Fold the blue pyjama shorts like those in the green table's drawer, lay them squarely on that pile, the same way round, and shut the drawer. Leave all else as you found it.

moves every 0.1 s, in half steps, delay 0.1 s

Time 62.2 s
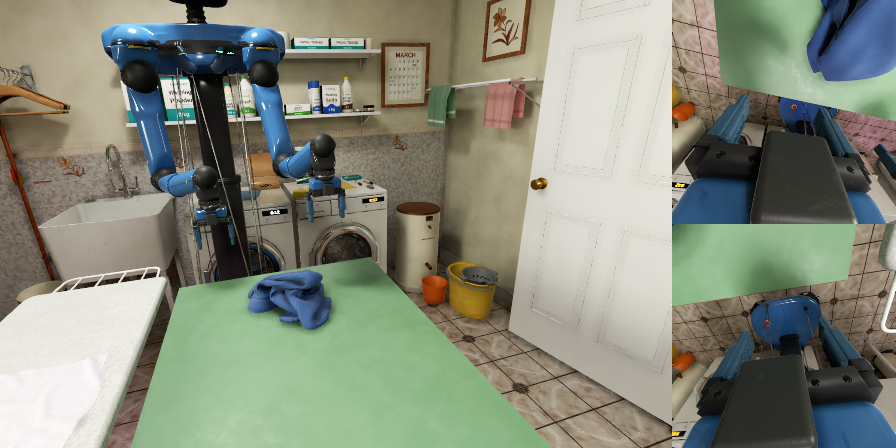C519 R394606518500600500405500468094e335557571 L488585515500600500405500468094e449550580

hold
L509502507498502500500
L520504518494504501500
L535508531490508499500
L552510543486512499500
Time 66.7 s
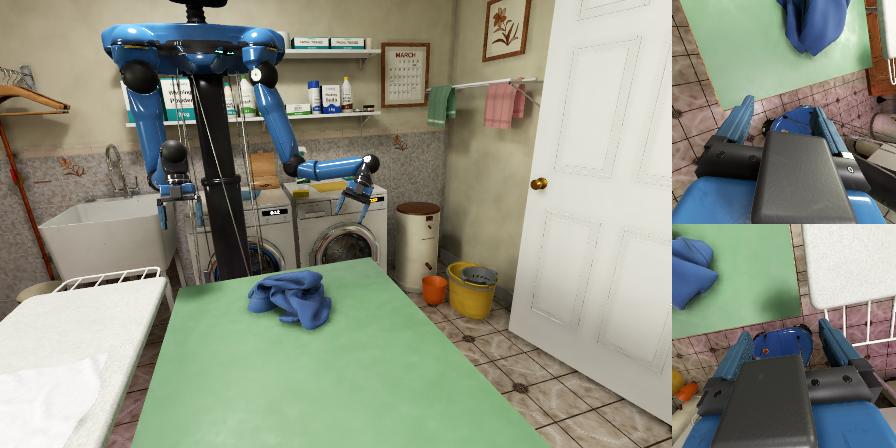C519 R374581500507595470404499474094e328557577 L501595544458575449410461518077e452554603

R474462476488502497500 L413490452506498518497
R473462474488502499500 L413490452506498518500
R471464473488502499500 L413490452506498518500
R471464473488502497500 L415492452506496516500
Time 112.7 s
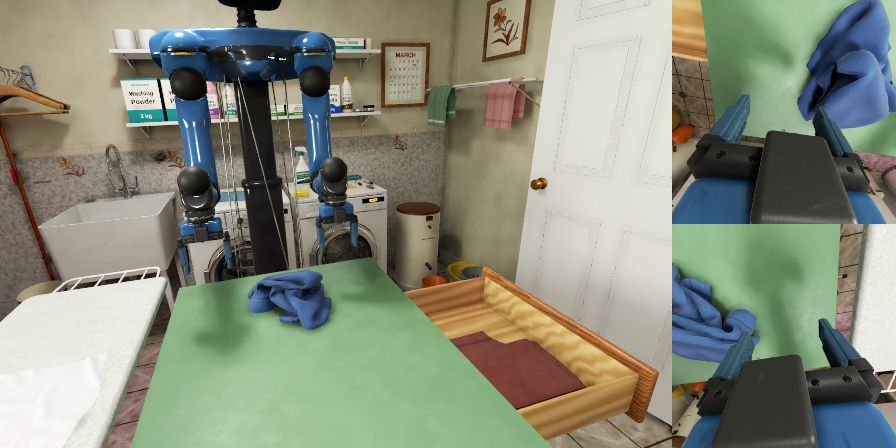C519 R412597453503600492404500471094e386563530 L497599489502600492404500471092e484565569

hold
R504500502500506500500
R515500507502514500500
R523502510502520500500
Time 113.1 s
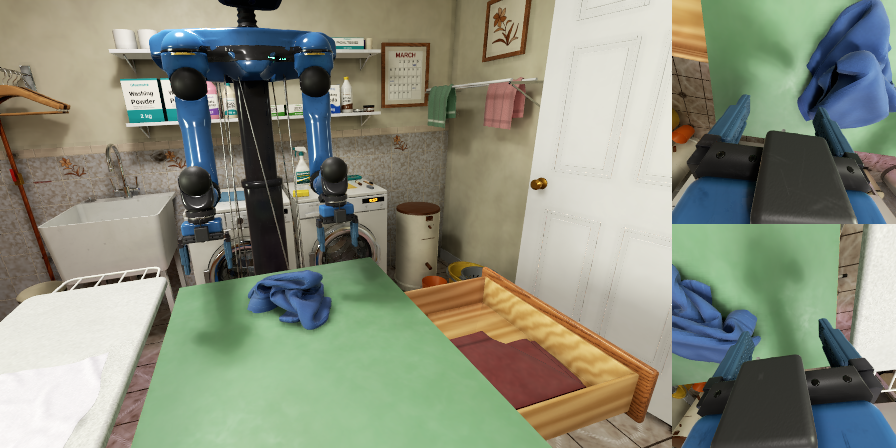C519 R412597453502600492403500475094e387563530 L497599489502600492404500471092e484565569

R527504511502526500500
R527506513504528500500
R527508511504528500500
R525510512502528500500
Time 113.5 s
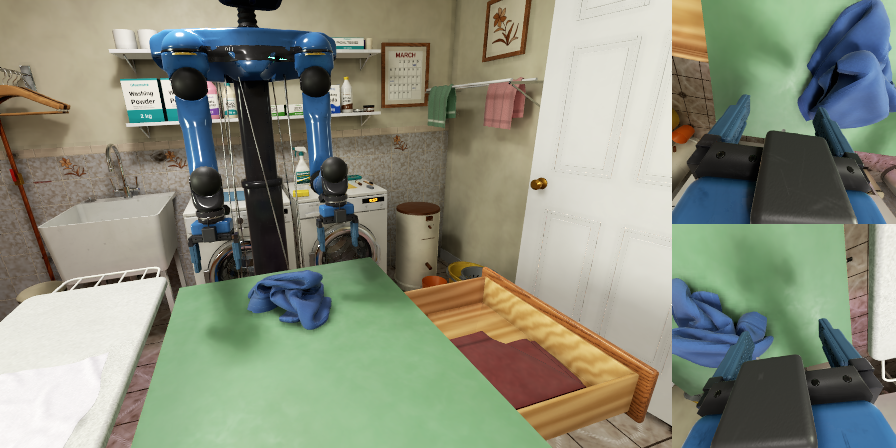C519 R418598456501600494400500494094e389563530 L497599489502600492404500471092e484565569

R525512512502528498500
R523514512504528498500
R523516510504528500497
R523518510502528500500
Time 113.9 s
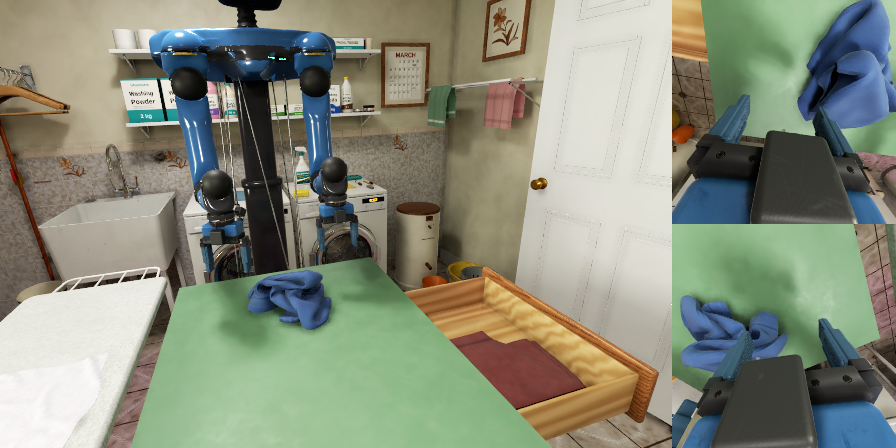C519 R424601458500600496401501516094e391562530 L497599489502600492404500471092e484565569

R521518510502528500500
R519520510504528500500
R519520510504528498500
R517520510502528498500
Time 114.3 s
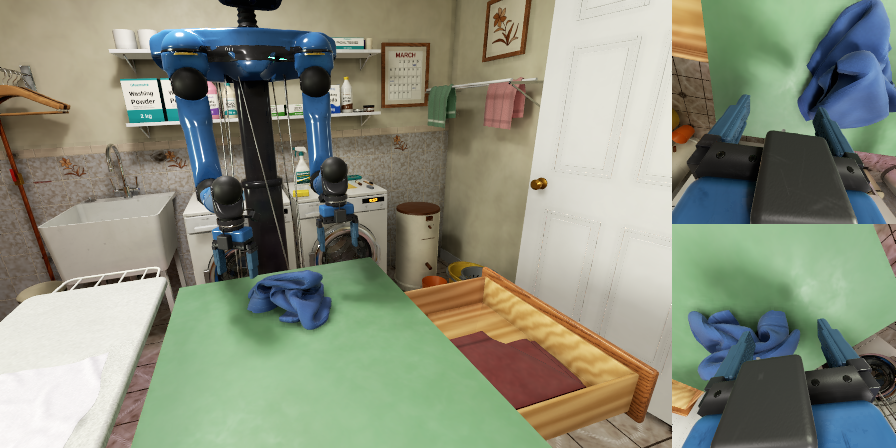C519 R429606461500600499407500538091e392562531 L497599489502600492404500471092e484565569

R517524508502528500500
R517528508502526500500
R515530509502526500500
R513536507500528498500
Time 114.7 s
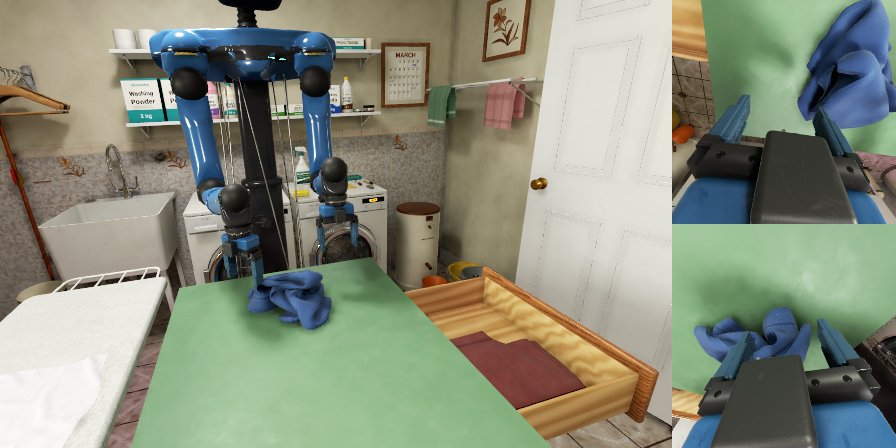C519 R432611462500600500417500556091e393562531 L497599489502600492404500471092e484565569

R513540505500528498500
R509536505500522500500
R506526503500516500500
R504514504
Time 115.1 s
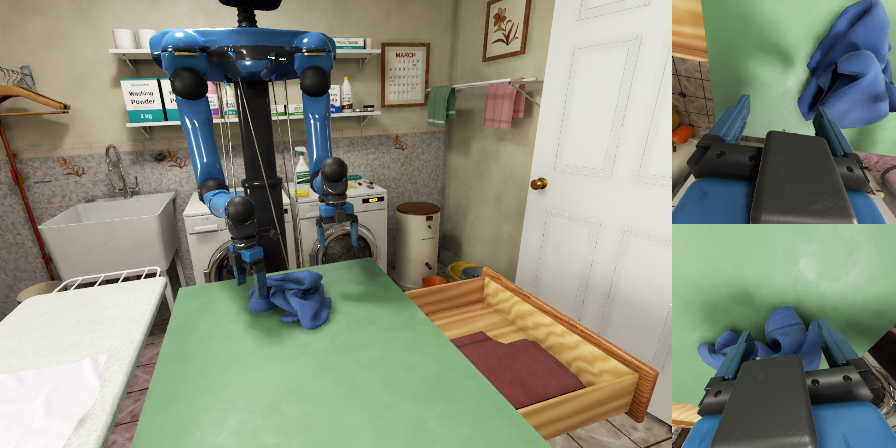C519 R435620463500600500430500571091e393562531 L497599489502600492404500471092e484565569

hold
hold
hold
R500510500
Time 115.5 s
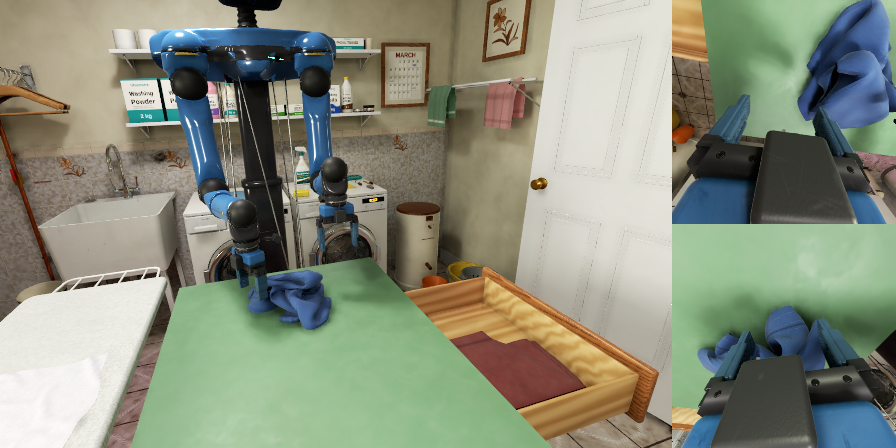C519 R435621464500600500431500572091e393562532 L497599489502600492404500471092e484565569

R500524500
R502538502
R504544502498502500500
R504538502
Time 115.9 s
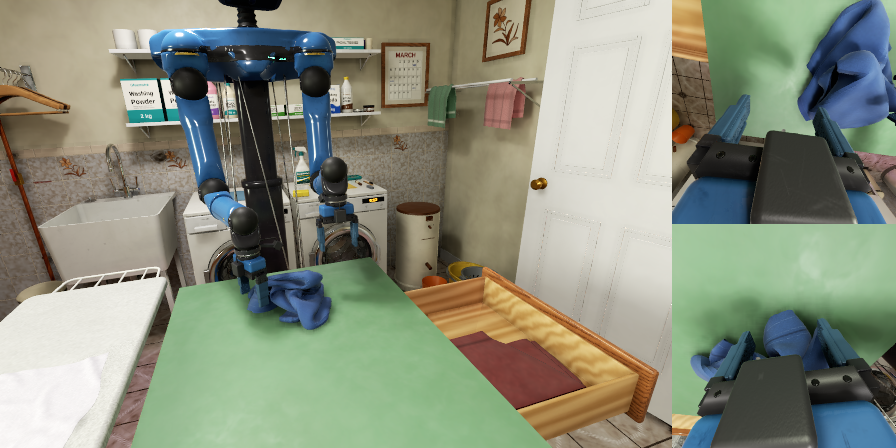C519 R435627464500600500431500573091e393562531 L497599489502600492404500471092e484565569

R502528502
R500514502
hold
R500500500
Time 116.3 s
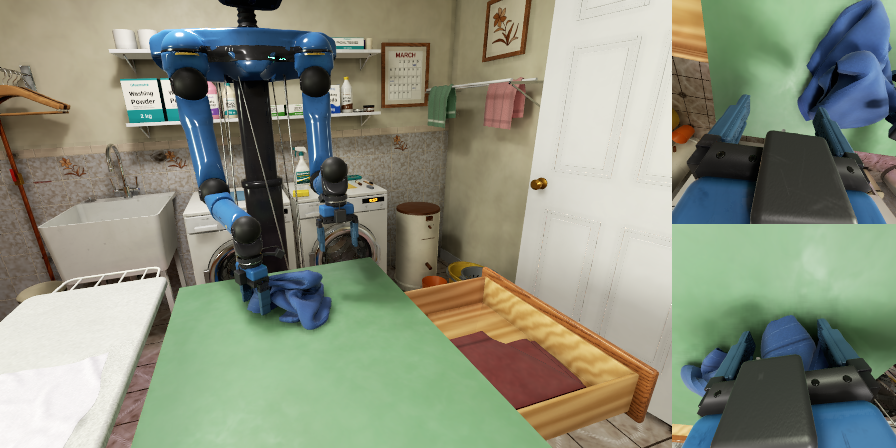C519 R436632464500600500432500573091e394562531 L497599489502600492404500471092e484565569

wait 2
R500502500
R502506500
R502508500
R500508500
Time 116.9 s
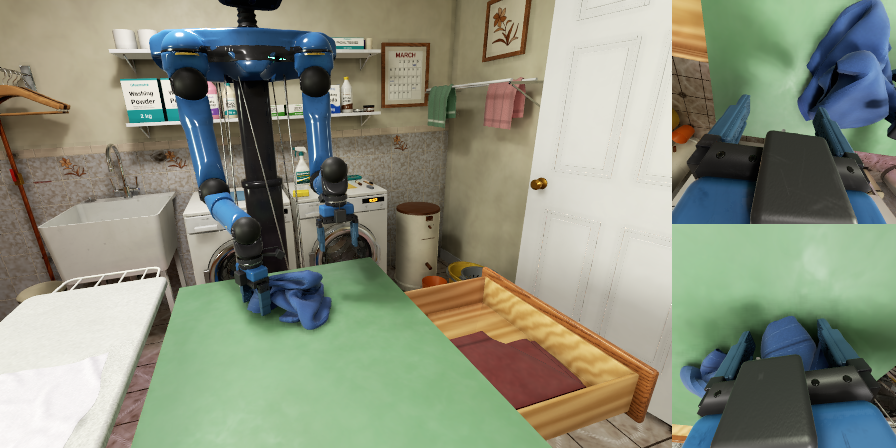C519 R436633464500600500432500573091e394562531 L497599489502600492404500471092e484565569

R500506500500498500500
R500506500
R500508500
R500500500
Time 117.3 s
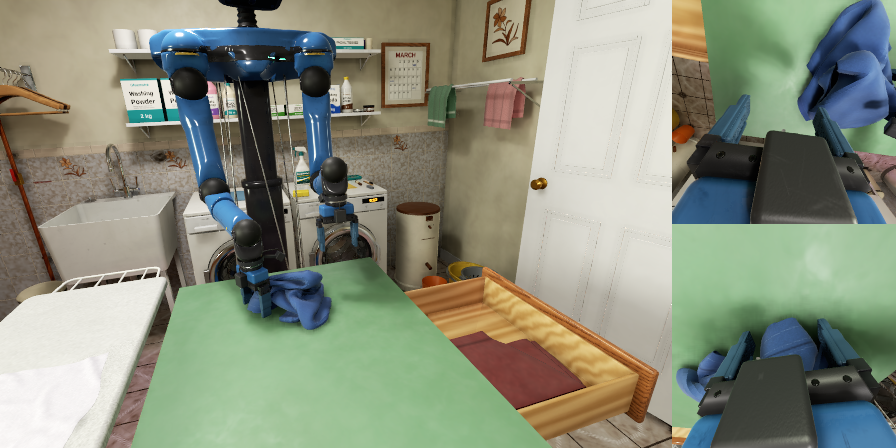C519 R436634464500600500431500572091e394562531 L497599489502600492404500471092e484565569

hold
hold
hold
hold
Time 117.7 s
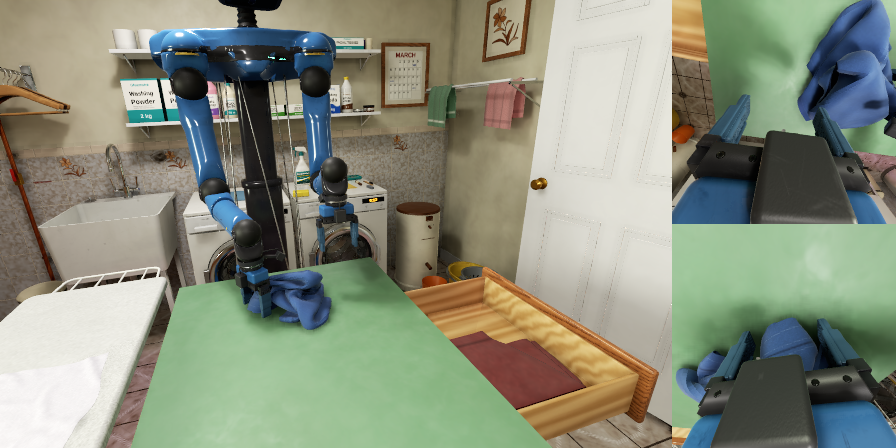C519 R436634464500600500431500572091e394562531 L497599489502600492404500471092e484565569

hold
R500500500500500500484
hold
hold
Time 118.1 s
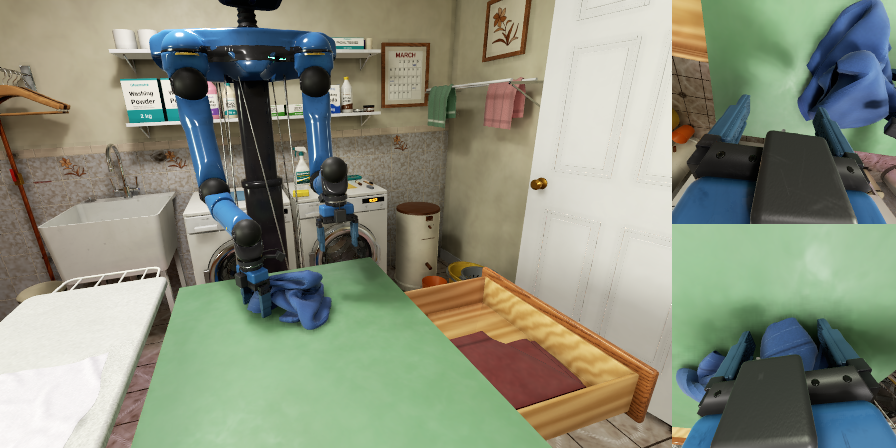C519 R436634464500600500431500572090e394562531 L497599489502600492404500471092e484565569

hold
R500500500498500500490
R500500500500500500490
R500500500500500500491
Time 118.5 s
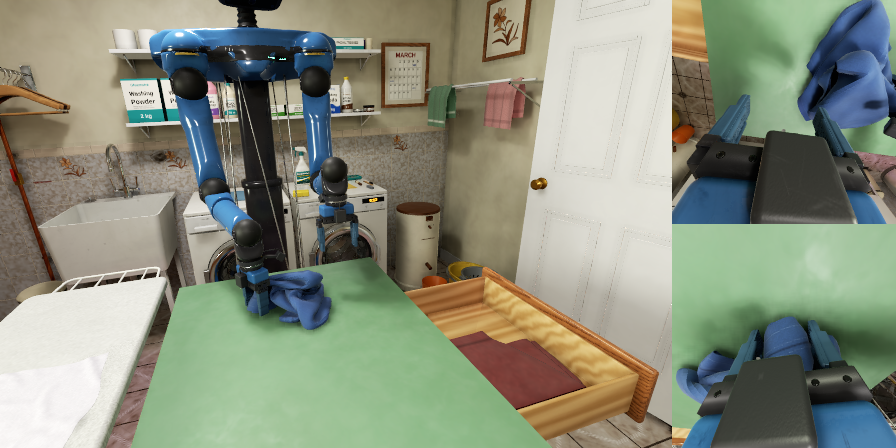C519 R436634464500600500431500572065e394562531 L497599489502600492404500471092e484565569

R500502500
R500502500500500500490
R500504500500500500490
R500502500500500500497
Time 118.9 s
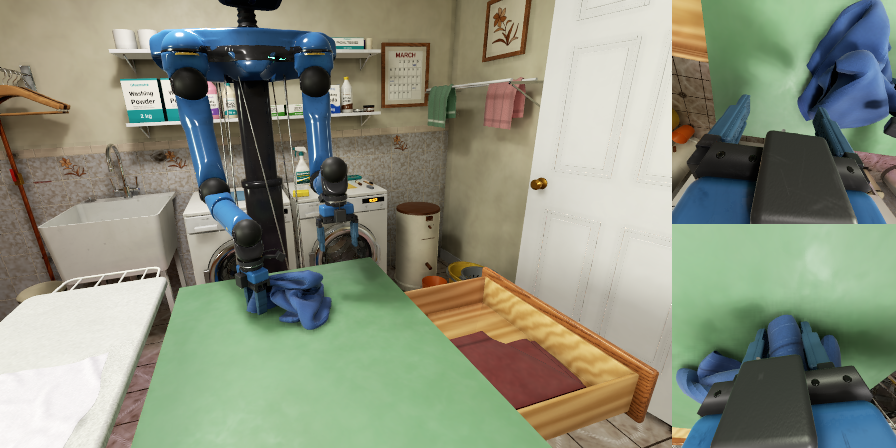C519 R436634464500600500431500572047e394562531 L497599489502600492404500471092e484565569

hold
hold
hold
hold
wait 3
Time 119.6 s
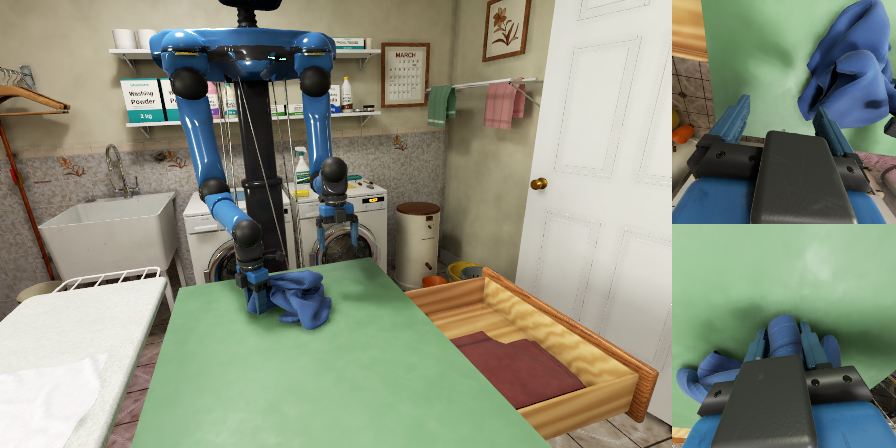C519 R436634464500600500431500572044e394562531 L497599489502600492404500471092e484565569

R498502502500500500490
R498502502500500500490
R500500500500500500493
hold
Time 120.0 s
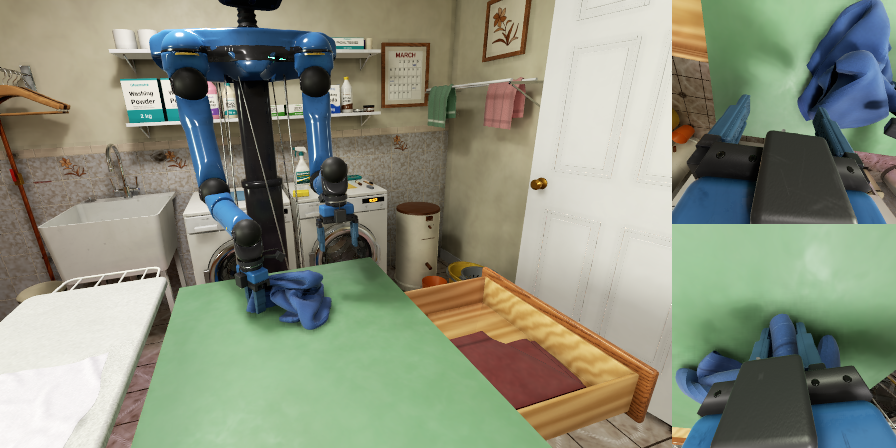C519 R436634464500600500431500572028e394562531 L497599489502600492404500471092e484565569

R500502498500500500490
R500502498500500500490
R500502500498500500495
hold
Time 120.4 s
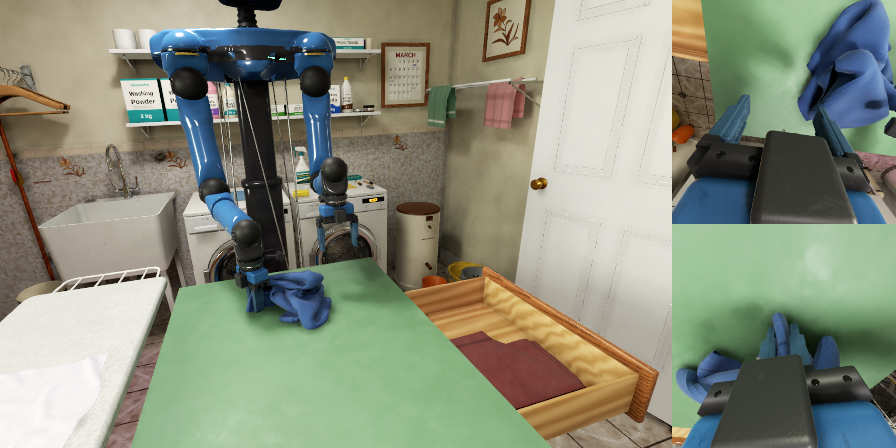C519 R436634464500600500431500572018e394562531 L497599489502600492404500471092e484565569

hold
hold
R500502500500500500493
R500502500500500500493
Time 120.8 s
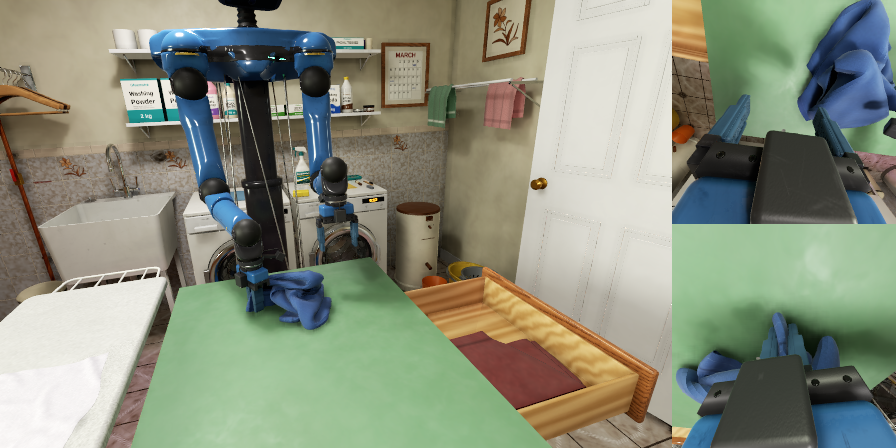C519 R436634464500600499431500572010e394562531 L497599489502600492404500471092e484565569

R500502500500500500495
R500502500500500500495
R500502500500500500495
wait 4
R498486500500498502500
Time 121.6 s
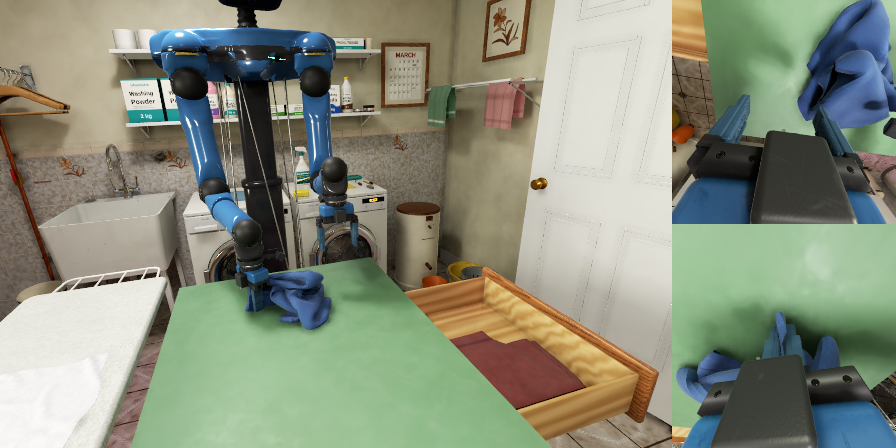C519 R436634464500600499431500572010e394562531 L497599489502600492404500471092e484565569

R498468498500496502500
R498450498498494502500
R496436498496492502500
R496432500496490504500
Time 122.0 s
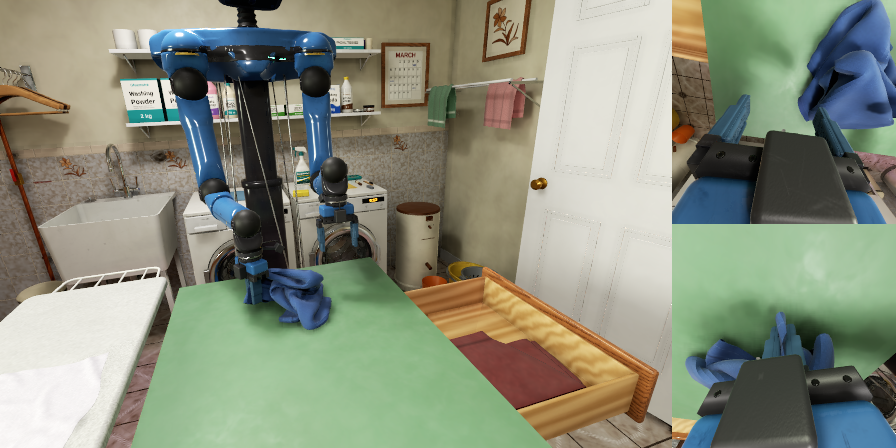C519 R436624464499600497428501569010e393563533 L497599489502600492404500471092e484565569

R498432500498490504500
R498434498498490504500
R498438496498490504500
R500440498498490502500
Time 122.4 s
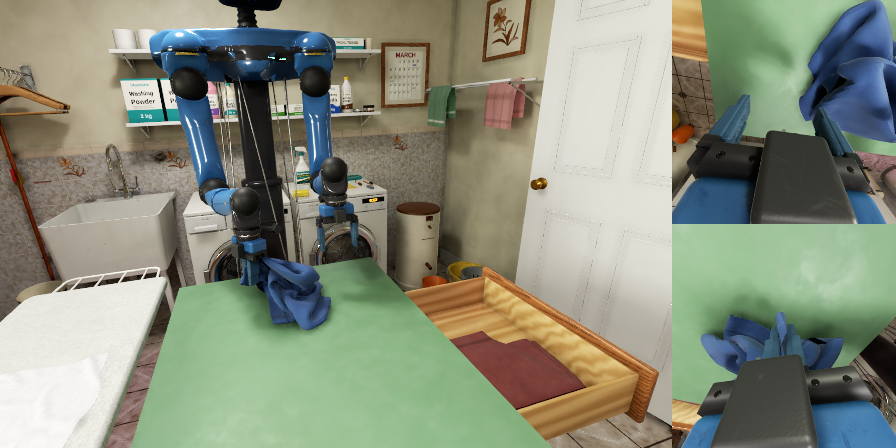C519 R435610463496600495423500564010e394562532 L497599489502600492404500471092e484565569

R500442498496490502500
R498446498490486505500
R498446496485480508500
R499448494483478508500
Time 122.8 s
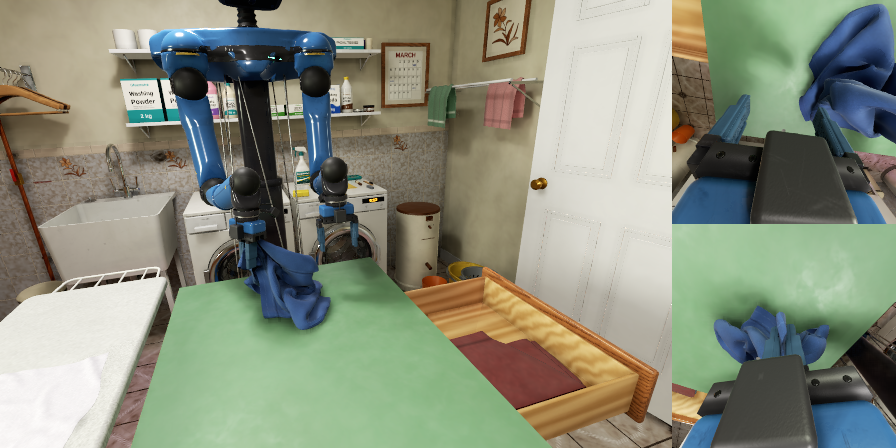C519 R435597463493599487416501554010e395562533 L497599489502600492404500471092e484565569

R501452492482478506500
R501454492482476506500
R501454490480476506500
R501454490480478506500
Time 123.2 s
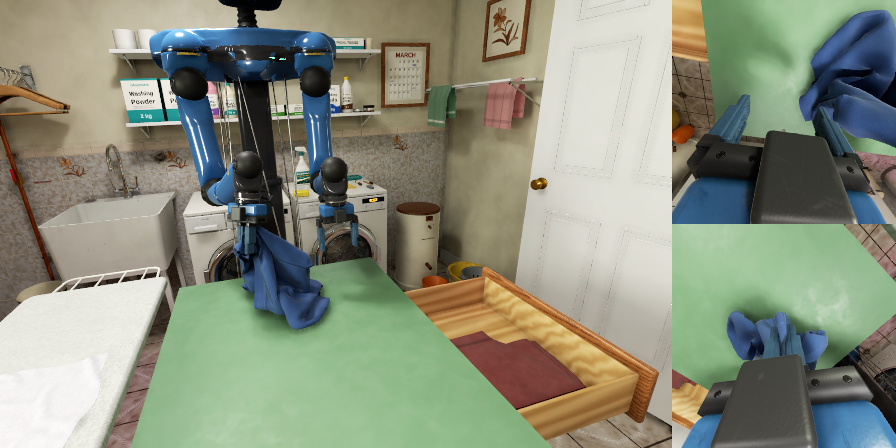C519 R435587461492595471408504538009e395563535 L497599489502600492404500471092e484565569

R503454490481478508500
R503456490483476508500
R503454490482478506500
R503452490480478506500
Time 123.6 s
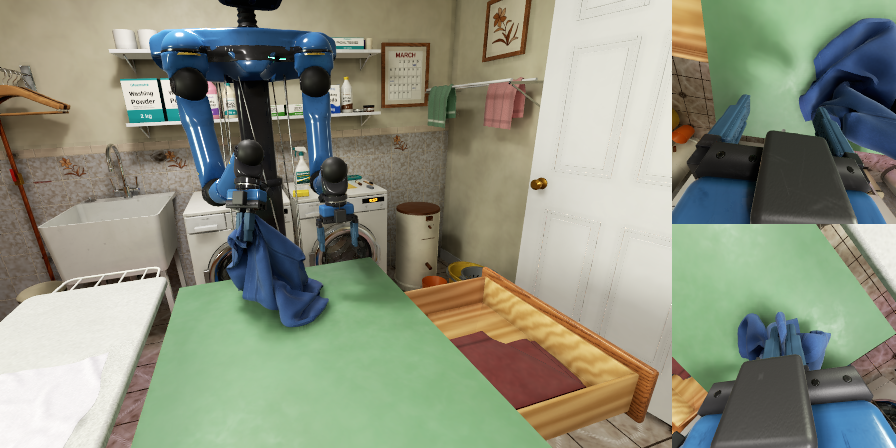C519 R436577458493590457402503521009e395563537 L497599489502600492404500471092e484565569

R503452492480476506500
R503450490480478506500
R503448490480478506500
R505446491480478500500
